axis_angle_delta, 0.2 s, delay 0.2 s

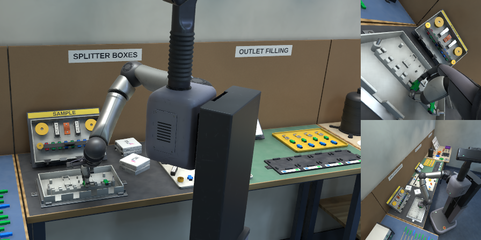R 425 -81 40, 2 -2 -100, 75 -66 3, 17, tips 14 19 104, 14 59 105, 5 38 52, -9 36 47. Base. Camera -486 1126 857, 40 -85 -36, -89 -44 6

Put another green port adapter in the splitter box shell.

position: 0.2 0.1 -0.1; gripper: 0.2; thumb: 0.1 1.3 -0.3; index: 0.1 -1.3 -0.3; middle: 0.0 0.0 0.1; ring: 0.0 0.0 0.0
base: 0.0 0.0 0.0
